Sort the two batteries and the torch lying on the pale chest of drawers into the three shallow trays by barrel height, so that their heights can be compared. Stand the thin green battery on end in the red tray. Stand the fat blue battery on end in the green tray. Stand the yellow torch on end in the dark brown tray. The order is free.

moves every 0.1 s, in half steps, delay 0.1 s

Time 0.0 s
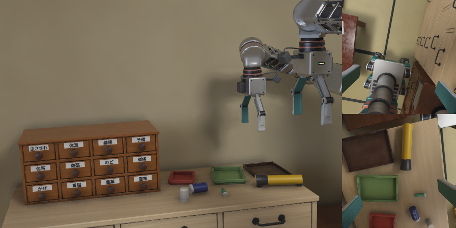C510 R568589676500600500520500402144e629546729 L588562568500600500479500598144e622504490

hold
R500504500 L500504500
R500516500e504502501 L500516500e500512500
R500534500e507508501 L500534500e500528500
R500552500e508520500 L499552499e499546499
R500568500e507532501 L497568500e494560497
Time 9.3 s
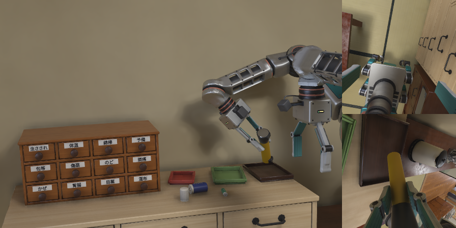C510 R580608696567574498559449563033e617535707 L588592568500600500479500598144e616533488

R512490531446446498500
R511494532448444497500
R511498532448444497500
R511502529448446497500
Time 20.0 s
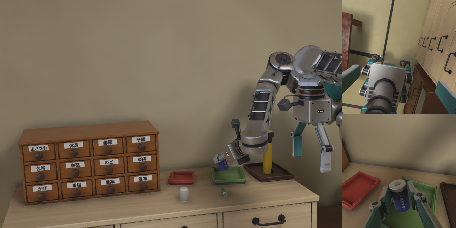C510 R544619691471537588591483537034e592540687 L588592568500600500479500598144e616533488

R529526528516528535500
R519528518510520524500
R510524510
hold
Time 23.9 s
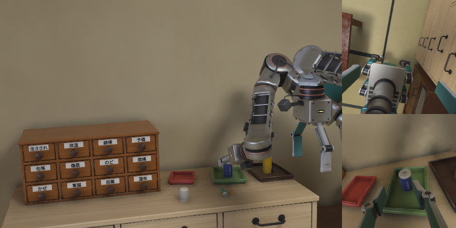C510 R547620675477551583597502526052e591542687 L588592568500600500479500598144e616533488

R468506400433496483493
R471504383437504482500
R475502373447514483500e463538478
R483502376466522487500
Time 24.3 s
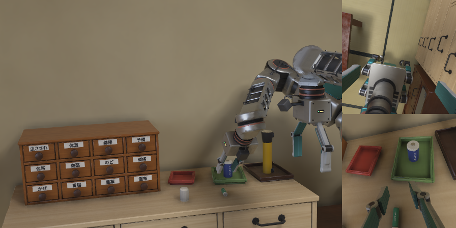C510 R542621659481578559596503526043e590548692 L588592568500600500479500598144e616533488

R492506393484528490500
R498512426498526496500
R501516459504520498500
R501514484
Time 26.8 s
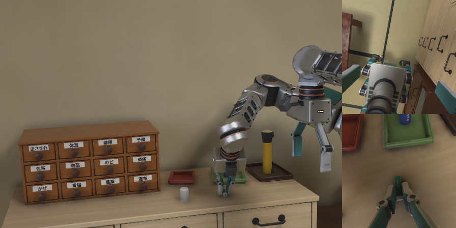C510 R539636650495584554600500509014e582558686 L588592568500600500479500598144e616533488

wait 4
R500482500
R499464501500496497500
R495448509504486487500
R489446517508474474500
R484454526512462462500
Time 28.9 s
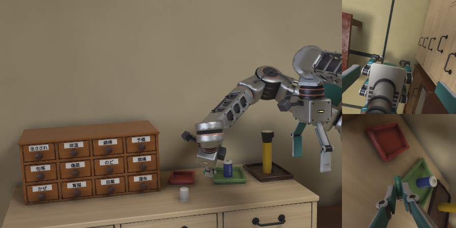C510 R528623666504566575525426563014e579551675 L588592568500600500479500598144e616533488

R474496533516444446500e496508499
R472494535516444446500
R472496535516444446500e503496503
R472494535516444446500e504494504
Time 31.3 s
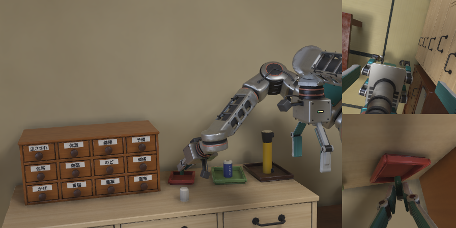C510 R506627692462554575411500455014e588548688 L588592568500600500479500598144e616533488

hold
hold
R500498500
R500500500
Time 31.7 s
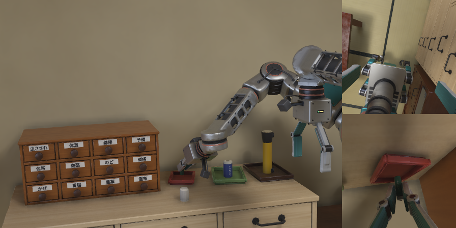C510 R506627692462555575411500455014e588548689 L588592568500600500479500598144e616533488

R500506500
R500510500
R500514500501500501500
R500514500
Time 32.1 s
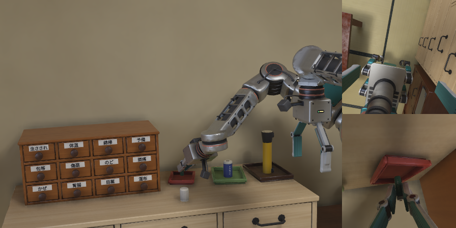C510 R506628692462555575411500455014e588549688 L588592568500600500479500598144e616533488

R500514500
R500512500500500500500
R500512500
R500510500
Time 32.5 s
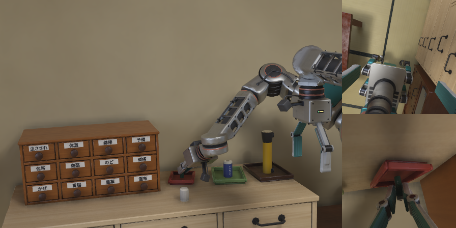C510 R506630693462554575411500455014e587550688 L588592568500600500479500598144e616533488

R500510500
hold
R500506500
hold
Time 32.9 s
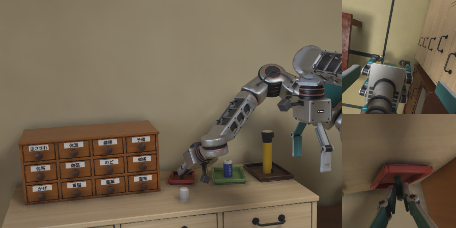C510 R506631692462554575411500455014e586550688 L588592568500600500479500598144e616533488

R500500500
hold
hold
hold
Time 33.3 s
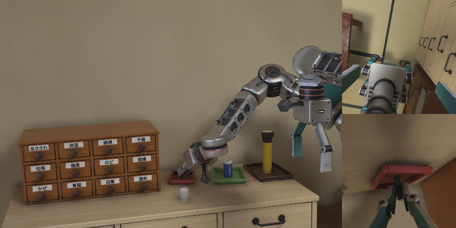C510 R506631692462554575411500455014e586550688 L588592568500600500479500598144e615533488

hold
hold
R500500500500500500526
hold
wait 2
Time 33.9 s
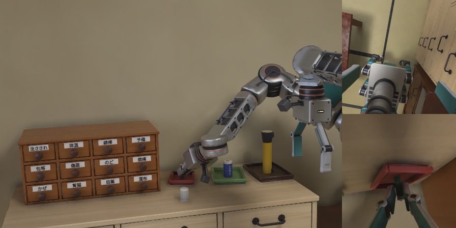C510 R506631692462554575411500455036e586550688 L588592568500600500479500598144e616533488

R501498499
R505490491
R509478481
R516460466
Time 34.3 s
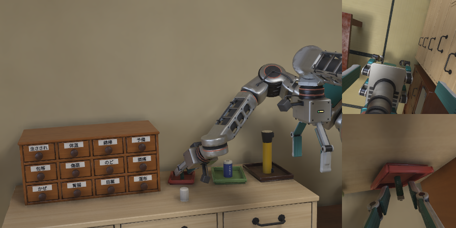C510 R507631692462554575411500455040e587549687 L588592568500600500479500598144e616533488

R523442453
R528422441
R531412438e522442471
R528410444e524446475
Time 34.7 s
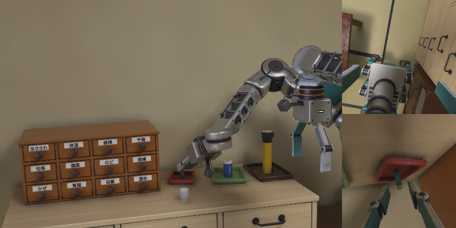C510 R510621685462554575411500454040e589541684 L588592568500600500479500598144e616533488

R524418454e522460488
R519436466e515474493
R512454476e510486498
R507474487e504494498
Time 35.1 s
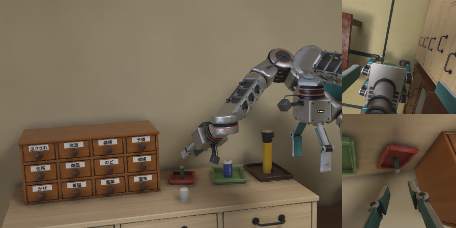C510 R514609677462554575411500454040e592536682 L588592568500600500479500598144e616533488

R503486494e501498499
hold
hold
R500500500
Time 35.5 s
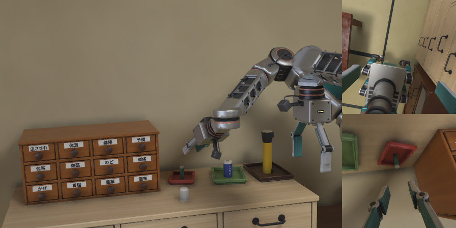C510 R515606676462554575411500455040e593535682 L588592568500600500479500598144e616533488

hold
hold
hold
hold
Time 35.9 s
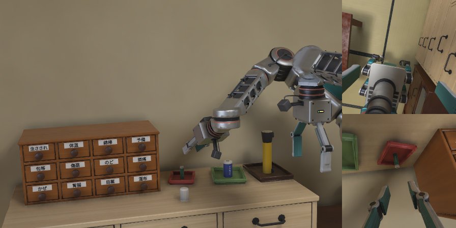C510 R515606676462554575411500455040e593535682 L588592568500600500479500598144e616533488

hold
hold
hold
hold
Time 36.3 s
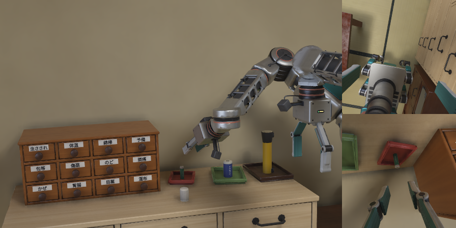C510 R515606676462554575411500455040e593535682 L588592568500600500479500598144e616533488

done
